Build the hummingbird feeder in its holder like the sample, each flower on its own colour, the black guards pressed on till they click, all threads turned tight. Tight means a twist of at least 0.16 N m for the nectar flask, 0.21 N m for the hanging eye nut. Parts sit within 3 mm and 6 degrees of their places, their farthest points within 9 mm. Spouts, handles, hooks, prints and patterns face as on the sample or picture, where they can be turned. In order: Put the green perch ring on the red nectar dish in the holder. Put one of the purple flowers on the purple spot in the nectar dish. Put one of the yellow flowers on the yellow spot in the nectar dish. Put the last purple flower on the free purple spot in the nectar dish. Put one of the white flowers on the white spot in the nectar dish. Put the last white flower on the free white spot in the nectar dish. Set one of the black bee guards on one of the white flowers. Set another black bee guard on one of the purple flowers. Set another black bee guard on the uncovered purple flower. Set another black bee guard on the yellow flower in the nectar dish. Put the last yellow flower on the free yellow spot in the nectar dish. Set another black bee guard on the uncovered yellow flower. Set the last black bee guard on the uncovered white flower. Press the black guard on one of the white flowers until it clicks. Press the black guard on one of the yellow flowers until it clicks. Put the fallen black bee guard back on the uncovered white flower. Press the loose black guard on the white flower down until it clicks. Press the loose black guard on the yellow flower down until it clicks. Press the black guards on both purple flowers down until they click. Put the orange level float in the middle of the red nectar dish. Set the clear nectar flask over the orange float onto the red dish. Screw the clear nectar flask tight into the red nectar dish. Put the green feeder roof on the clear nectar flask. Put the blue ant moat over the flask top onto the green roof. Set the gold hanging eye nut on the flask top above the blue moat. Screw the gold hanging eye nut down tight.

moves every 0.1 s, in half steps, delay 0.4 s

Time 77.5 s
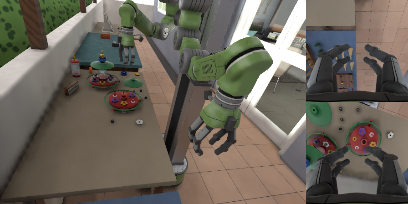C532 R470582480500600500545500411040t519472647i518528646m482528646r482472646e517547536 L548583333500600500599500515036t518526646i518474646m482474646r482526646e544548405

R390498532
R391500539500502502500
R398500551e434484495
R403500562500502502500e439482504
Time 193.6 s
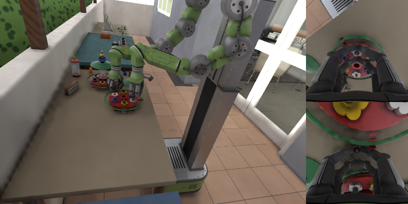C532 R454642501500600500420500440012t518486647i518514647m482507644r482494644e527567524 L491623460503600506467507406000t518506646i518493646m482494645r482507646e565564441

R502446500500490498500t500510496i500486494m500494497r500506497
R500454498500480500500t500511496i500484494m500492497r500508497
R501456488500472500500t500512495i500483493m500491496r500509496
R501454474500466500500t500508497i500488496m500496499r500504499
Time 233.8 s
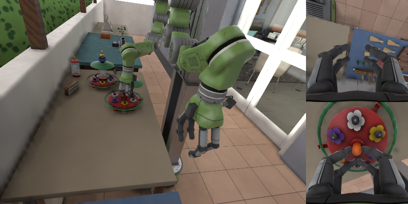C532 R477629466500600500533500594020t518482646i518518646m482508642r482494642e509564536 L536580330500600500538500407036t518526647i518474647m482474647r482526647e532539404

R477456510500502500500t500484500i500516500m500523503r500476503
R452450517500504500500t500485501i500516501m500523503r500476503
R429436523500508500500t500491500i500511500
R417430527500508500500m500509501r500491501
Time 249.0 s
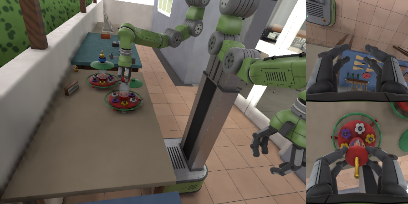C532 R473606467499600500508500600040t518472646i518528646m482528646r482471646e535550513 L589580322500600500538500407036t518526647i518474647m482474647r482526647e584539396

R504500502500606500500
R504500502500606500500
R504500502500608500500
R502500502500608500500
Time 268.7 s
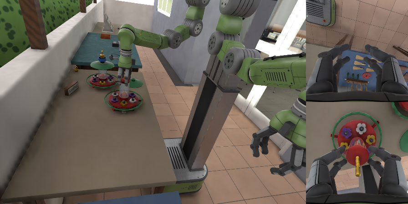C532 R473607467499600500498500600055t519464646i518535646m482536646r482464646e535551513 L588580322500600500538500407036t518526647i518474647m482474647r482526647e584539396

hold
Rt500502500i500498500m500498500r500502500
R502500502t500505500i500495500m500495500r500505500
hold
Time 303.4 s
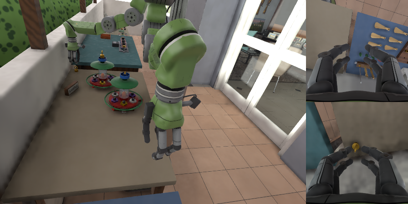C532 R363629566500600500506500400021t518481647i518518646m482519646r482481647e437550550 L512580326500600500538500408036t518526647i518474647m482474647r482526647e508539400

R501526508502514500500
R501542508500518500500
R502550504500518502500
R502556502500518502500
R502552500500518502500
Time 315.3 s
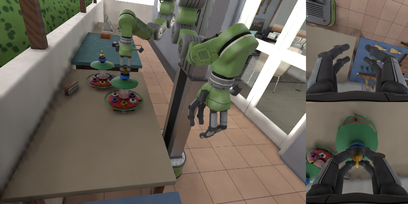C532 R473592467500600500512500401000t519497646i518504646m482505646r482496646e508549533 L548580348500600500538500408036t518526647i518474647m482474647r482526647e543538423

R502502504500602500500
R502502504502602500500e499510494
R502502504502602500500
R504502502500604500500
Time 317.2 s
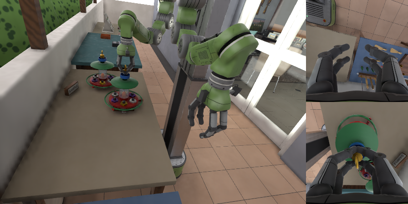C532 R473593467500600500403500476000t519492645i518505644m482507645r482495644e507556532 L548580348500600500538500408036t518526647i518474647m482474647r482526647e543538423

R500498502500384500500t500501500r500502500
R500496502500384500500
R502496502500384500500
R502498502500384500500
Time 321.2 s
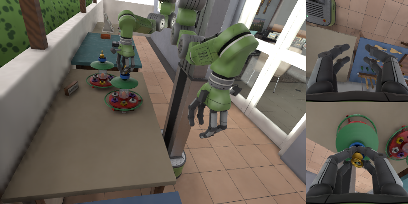C532 R473593467501600501432500573000t519494647i518507646m482508646r482492646e509535535 L548580348500600500538500408036t518526647i518474647m482474647r482526647e543538423

R502498502500614500500
R502498504500614500500m500482491
R502498504500614500500
R502498502500612500500
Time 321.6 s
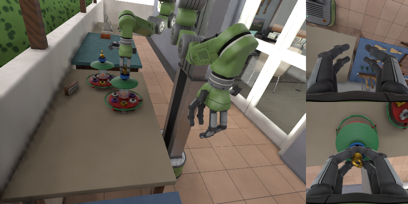C532 R473593467501600500503500600000t519495646i518506645m482507646r482496645e509540535 L548580348500600500538500408036t518526647i518474647m482474647r482526647e543538423

R502498502500612500500
R502498502500614500500
R504498502500614500500
R504498502500614500500
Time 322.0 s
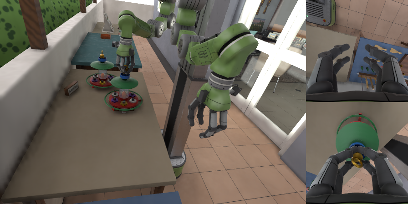C532 R473593467501600500574500567000t519495646i518506645m482507646r482496645e508545534 L548580348500600500538500408036t518526647i518474647m482474647r482526647e543538423

R502498502500614500500
R502498502500614500500
R502498502500614500500
R502498502500612500500e498504496
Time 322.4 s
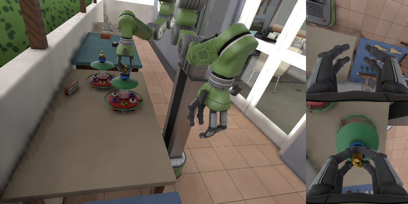C532 R473593467500600499600500493000t519495646i518506645m482506646r482495645e508549534 L548580348500600500538500408036t518526647i518474647m482474647r482526647e543538423

R502498502500614500500e500496498
R502498502500614500500e500494500
R502498502500614500500e500498498
R502496502498612500500e500498498
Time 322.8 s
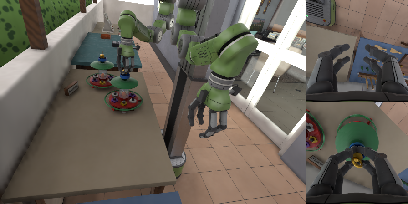C532 R473593467500600500564500423000t519495646i518506645m482506646r482495645e508553532 L548580348500600500538500408036t518526647i518474647m482474647r482526647e543538423

R502498502498612500500
R502498502500614500500e498502498
R502498502500614500500
R502498502500606500500
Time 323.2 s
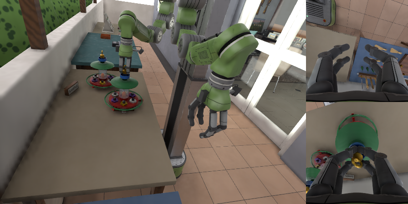C532 R473593467500600501489500401000t519496646i518506645m482506646r482495645e507553532 L548580348500600500538500408036t518526647i518474647m482474647r482526647e543538423

R502498502500570500500
R502498502500528500500i500482491
Rt499511495i500485493m500485493r500513494
Rt499509495i500488494m500488494r500510495
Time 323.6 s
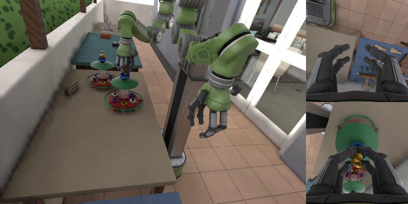C532 R473593467500600501421500438000t519496646i518506645m482506646r482495645e507554532 L548580348500600500538500408036t518526647i518474647m482474647r482526647e543538423

hold
Rm500487494
R502496502
R502492502
R502492502
Rt499511495i500486493m500485493r500513494
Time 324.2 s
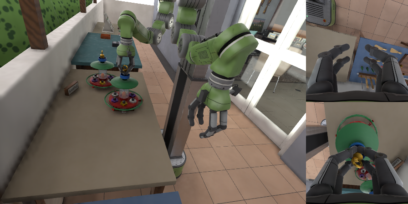C532 R473593467500600500406500465000t519495646i518506646m482507646r482495645e507555532 L548580348500600500538500408036t518526647i518474647m482474647r482526647e543538423

Rt499512494i500484492m500483492r500514493
Rt499514493i500482491m500481490r500516491
Rt500509495i500487494m500486493r500512494
Rt500502499i500497499m500496498r500502499
R502496502t500495500i500505501m500504500r500495501
R502498502t499490500i500510500m500509500r500489501
R502500502500494500500t499490500i500511500m500510500r500488501
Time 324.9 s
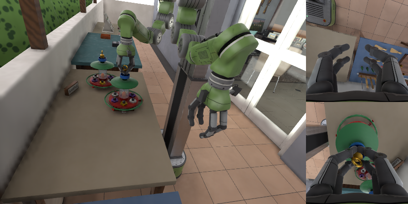C532 R473592467500600501406500465000t519495646i518506646m482507646r482495645e507555531 L548580348500600500538500408036t518526647i518474647m482474647r482526647e543538423

R502500502500458500500t500492501i500510501r500488501
R502498502500418500500i500504501r500495501
R502498504500396500500t500499500r500499500e505478507
R502500504500392500500i500499500
R502500504500392500500r500502500
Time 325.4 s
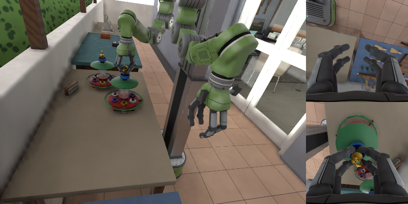C532 R473592467500600500407500464012t518486646i518514646m482513646r482487646e507555531 L548580348500600500538500408036t518526647i518474647m482474647r482526647e543538423

R502498502500392500500r500501500
R502498502500392500500
R502498502498392500500
R502498502500390500500
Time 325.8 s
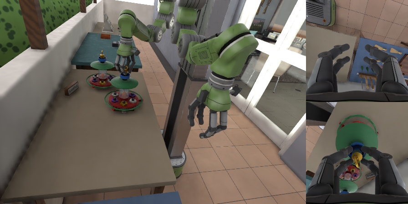C532 R473592467500600500448500415019t518483647i518518647m482517646r482482647e508551532 L548580348500600500538500408036t518526647i518474647m482474647r482526647e543538423

R502498502500390500500e504474504
R502498502500392500500
R502498504500392500500
R502498502500392500500
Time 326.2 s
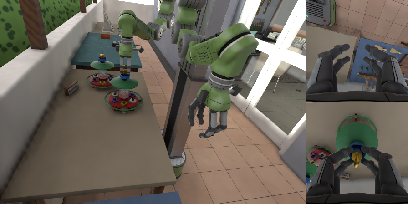C532 R473592467500600500522500402018t518483647i518518647m482518646r482483647e508548533 L548580348500600500538500408036t518526647i518474647m482474647r482526647e543538423

R502500502500392500500
R500498502498392500500
R502498502498392500500e500496500
R502498504500392500500
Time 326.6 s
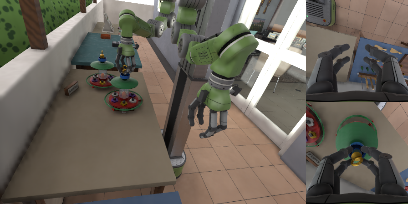C532 R473592467500600500584500446018t518483647i518517647m482518646r482483647e508543534 L548580348500600500538500408036t518526647i518474647m482474647r482526647e543538423

R502498504500392500500e500498498
R500498502500390500500e500500498
R502500502500392500500e500504498
R502498502500392502500
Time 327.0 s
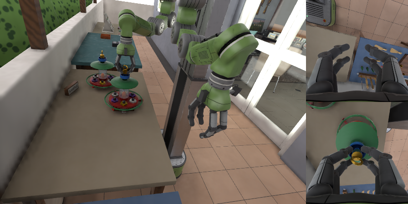C532 R473592467500600500598500520018t518483647i518517647m482518646r482483647e509541535 L548580348500600500538500408036t518526647i518474647m482474647r482526647e543538423

R502498502498392500500
R502498502500390500500
R502498502500398500500
R502498502500434500500
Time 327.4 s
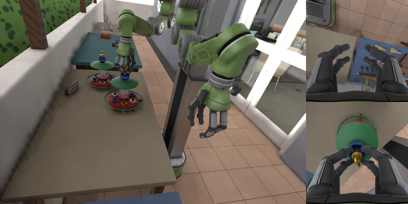C532 R473592467501600500557499582018t518483647i518517647m482518646r482483647e508541534 L548580348500600500538500408036t518526647i518474647m482474647r482526647e543538423

R502498502498474500500
hold
R500498504500500500500
hold
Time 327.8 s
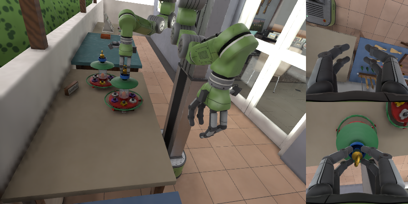C532 R473592467500600501485499599018t518483647i518517647m482518646r482483647e509538535 L548580348500600500538500408036t518526647i518474647m482474647r482526647e543538423

R502500502
Rt500503500i500497500m500498500r500503500
R502500502t500505500i500495500m500496500r500505500
Rt500505500i500495500r500505500
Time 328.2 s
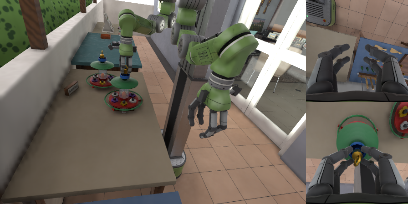C532 R473592467501600500473500596018t518483647i518517647m482518646r482483647e509537535 L548580348500600500538500408036t518526647i518474647m482474647r482526647e543538423

Rt500505500i500495500m500496500r500505500
R502500502t500505500i500495500m500496500r500505500
Rt500505500i500495500m500496500r500505500
Rt500505500i500497500m500496500r500505500
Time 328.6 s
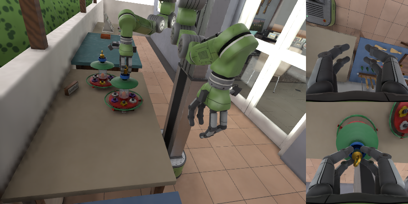C532 R473592467501600500473500596014t518486647i518515647m482516646r482485647e509537535 L548580348500600500538500408036t518526647i518474647m482474647r482526647e543538423

Rt500499500i500500499m500496501r500506500
R502500504500508500500m500496500e500512498 Le500498498
R502500504500542500500t500502499i500497499m500499499r500503499e500516498 Le500496498
R502498502500582500500t500509497i500490497m500493496r500508496
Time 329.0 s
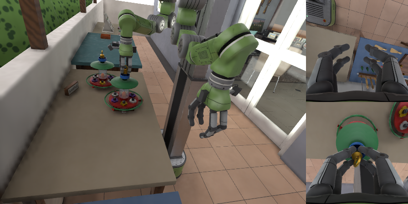C532 R473592467501600500473500596002t518492647i518510647m482511646r482491647e509537535 L548580348500600500538500408036t518526647i518474647m482474647r482526647e543538423

R502498502500604502500t500515494i500483493m500485492r500514492
R502498502500610502500t500516492i500479490m500481490r500518490
R502498504500610500500t500513493m500482491r500518490
R502498502500610500500
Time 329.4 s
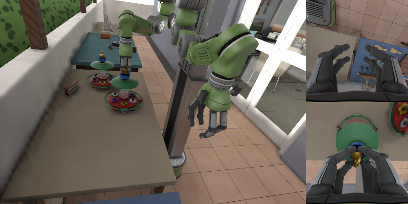C532 R473592467501600500484500599003t518491647i518510646m482509647r482494647e509539535 L548580348500600500538500408036t518526647i518474647m482474647r482526647e543538423

R502498502500610500500
R502498502500608500500
R502498504500608500500
R502498502500610500500
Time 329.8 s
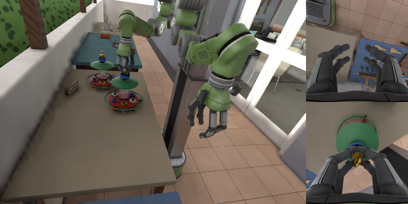C532 R473592467500600500556500583000t519495646i518506646m482507645r482496646e508543534 L548580348500600500538500408036t518526647i518474647m482474647r482526647e543538423

R504498502500610500500e498510498
R504498502500610500500
R502498502500610500500
R502498502500610502500
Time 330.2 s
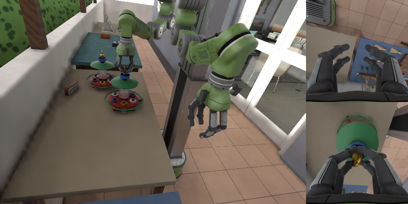C532 R473592467500600500598500520000t519495646i518506646m482507645r482496646e508548533 L548580348500600500538500408036t518526647i518474647m482474647r482526647e543538423

R502498502500610502500e498510498
R502498502500610500500
R502498502498610500500e498500496
R502498502498610500500e500498498
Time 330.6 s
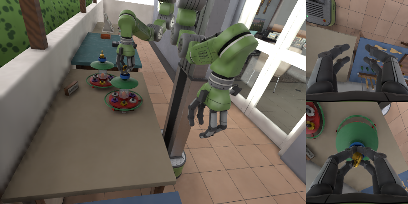C532 R473592467500600500578500437000t519495646i518506646m482507645r482496646e508552533 L548580348500600500538500408036t518526647i518474647m482474647r482526647e543538423

R502498502500610500500
R502498502500608500500e498498498 Le500502498
R502496502500608500500e500496498
R502498502500610500500e500500498
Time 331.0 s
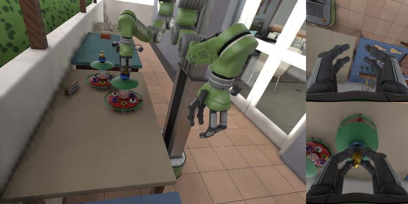C532 R473592467500600500521500402000t519495646i518506646m482507645r482496646e507553532 L548580348500600500538500408036t518526647i518474647m482474647r482526647e543538423

R502498502500610502500
R502498502500604502500
R502498502500566500500
R502498502498528500500
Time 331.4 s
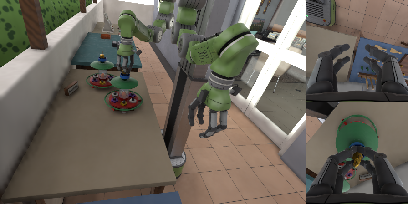C532 R473592467500600501447501415000t519495646i518506646m482507645r482496646e507552532 L548580348500600500538500408036t518526647i518474647m482474647r482526647e543538423

hold
hold
hold
Rt499507496i500489494m500489495r500510494
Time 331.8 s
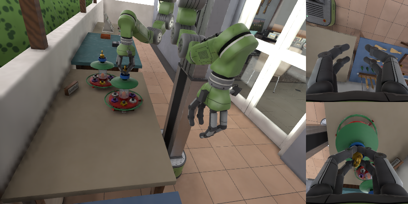C532 R473592467500600501406500467000t519495646i518506646m482507645r482496646e507555531 L548580348500600500538500408036t518526647i518474647m482474647r482526647e543538423

R502500502t499496499i500501499m500501499r500497499
R502500502500492500500t499489501i500510501m500509501r500488501
R502498502500456500500t499489501i500511501m500510501r500488501
R502498502500416500500t500492501i500511502m500509502r500488502
R502500502500392500500t500497500m500504501r500493501
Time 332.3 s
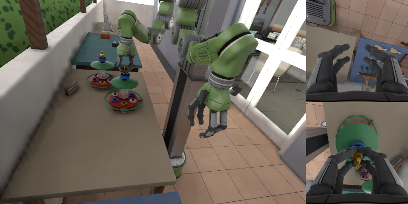C532 R473592467500600500405500469000t519494646i518506646m482507645r482496646e507555532 L548580348500600500538500408036t518526647i518474647m482474647r482526647e543538423

R502498502500388500500i500502500r500498500
R502498504500388500500
R502498502500388500500
R502500504500388500500
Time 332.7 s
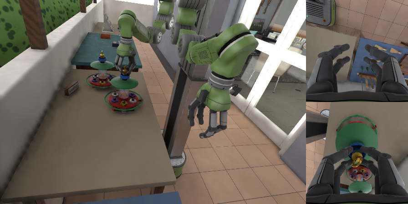C532 R473592467500600500424500435017t518483647i518517647m482517647r482483647e507554532 L548580348500600500538500408036t518526647i518474647m482474647r482526647e543538423

R502498502500388502500
R502498502500390500500
R502498502500390500500
R500498502500388500500
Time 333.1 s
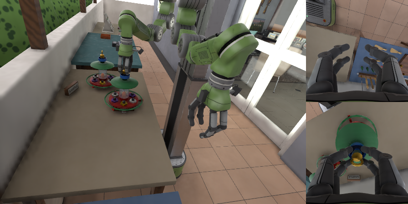C532 R473592467500600500494500400019t518483647i518517647m482517647r482482647e508551533 L548580348500600500538500408036t518526647i518474647m482474647r482526647e543538423

R502498502500388500500
R502498504500388500500
R502498504500388500500
R502500504500388500500
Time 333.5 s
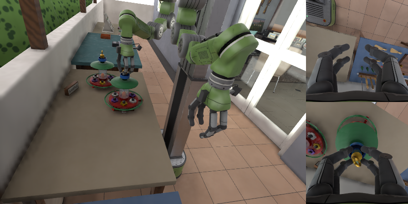C532 R473592467500600500567500425019t518483647i518517646m482517647r482482647e508547534 L548580348500600500538500408036t518526647i518474647m482474647r482526647e543538423

R502498502500388500500
R502498502500388500500
R502498502498388500500e500496500
R500498502498388500500e500504498
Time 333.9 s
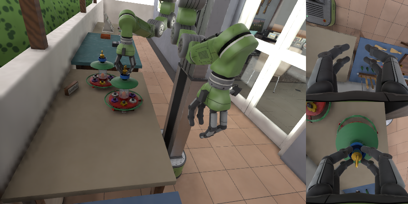C532 R473592467500600500600500495019t518483647i518517646m482517647r482482647e508544534 L548580348500600500538500408036t518526647i518474647m482474647r482526647e543538423

R500498502500388500500
R500498502500388500500
R502500502500388500500
R504498502500388500500
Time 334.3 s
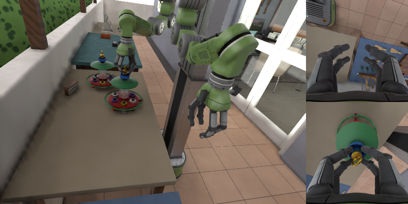C532 R473592467501600500573500568019t518483647i518517646m482517647r482482647e509541535 L548580348500600500538500408036t518526647i518474647m482474647r482526647e543538423

R502498502498396502500
R502498504498432500500
hold
R502498502500496500500
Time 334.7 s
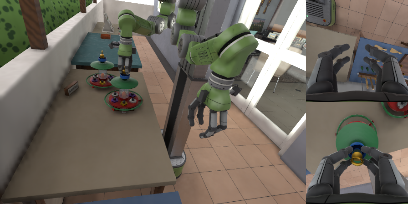C532 R473592467501600501493499600019t518483647i518517646m482517647r482482647e509538535 L548580348500600500538500408036t518526647i518474647m482474647r482526647e543538423

hold
Rt500503500i500497500m500497500r500503500
Rt500505500i500495500m500494500r500505500
R502502504t500505500
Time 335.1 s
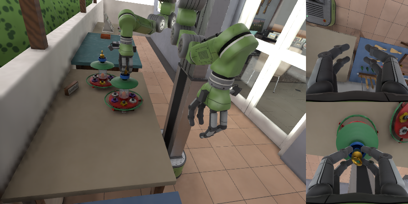C532 R473592467501600500464500593019t518483647i518517646m482517647r482482647e509537535 L548580348500600500538500408036t518526647i518474647m482474647r482526647e543538423

Rt500505500i500495500m500494500r500505500
Rt500505500i500495500m500494500r500505500
R500498502t500505500i500495500m500494500r500505500
Rt500500499i500499500m500494500r500505500
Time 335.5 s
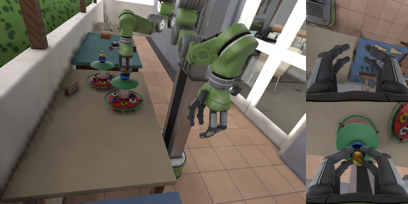C532 R473592467501600500464500593012t518486647i518514647m482514647r482485647e509537535 L548580348500600500538500408036t518526647i518474647m482474647r482526647e543538423

Rt500499500i500501500m500498500r500505500
R502498502500508500500t500503499i500496499m500496498r500503499e500512498 Le500498498
R502498502500544500500t500509497i500489495m500489494r500509495e498516496 Le500496498
R502500502500584500500t500511496i500484493m500484492r500513493
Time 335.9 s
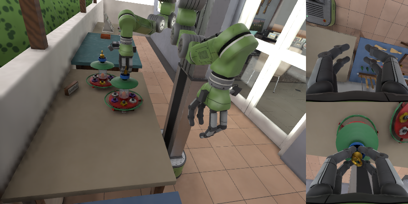C532 R473592467501600500464500593002t518492647i518510647m482508647r482491647e509537535 L548580348500600500538500408036t518526647i518474647m482474647r482526647e543538423

R502498502500606500500i500487494
R502498502500610500500t500509496i500488495r500513494
R502498502500612500500t500511495i500486493m500483491r500514493
R502498502500612500500t500512494i500484492m500481490r500516491
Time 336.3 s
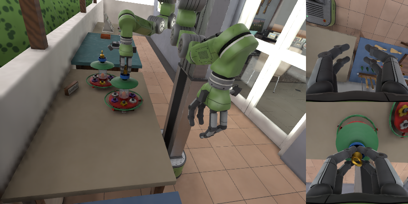C532 R473592467501600500492500600000t519494646i518506645m482506647r482494646e509540535 L548580348500600500538500408036t518526647i518474647m482474647r482526647e543538423

R502498502500612500500i500483491m500480489r500517491
R502498502500612500500t499512494
R502498502500612500500e498512496
R502498502500612500500
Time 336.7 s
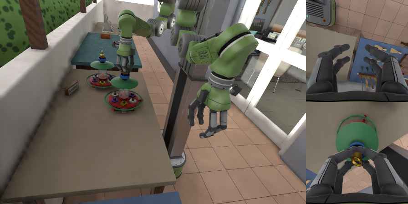C532 R473592467501600500557500582000t519494646i518506645m482506646r482494646e508543534 L548580348500600500538500408036t518526647i518474647m482474647r482526647e543538423

R502498502500612500500
R502498502500612500500
R502498502500612500500
R502498502500612500500
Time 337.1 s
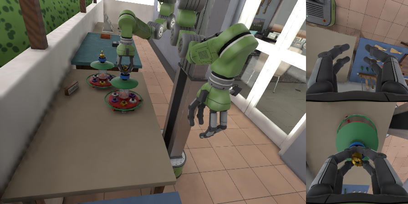C532 R473592467500600500599500517000t519494646i518505645m482505646r482495645e508547534 L548580348500600500538500408036t518526647i518474647m482474647r482526647e543538423

R502498502500612500500
R502498502500612500500e498502496
R502498502500612500500
R502498504500612500500e500498496
